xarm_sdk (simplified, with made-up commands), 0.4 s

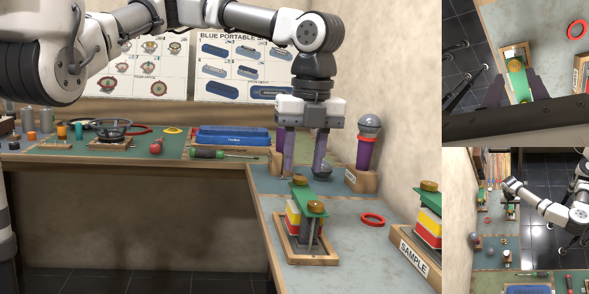R 657 -51 126, 0 0 -100, 95 -31 0, 41. Base. Camera 316 -563 329, 32 90 -29, 94 -32 5
arm.set_servo_cartesian([657.0, -51.0, 125.7, 180.0, -0.1, 71.8])
arm.set_gripper_position(314)
base.move(0.0, 0.0, 0.0)

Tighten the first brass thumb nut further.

arm.set_servo_cartesian([660.3, -41.7, 103.7, 180.4, -0.1, 103.5])
base.move(0.1, 0.0, 0.0)
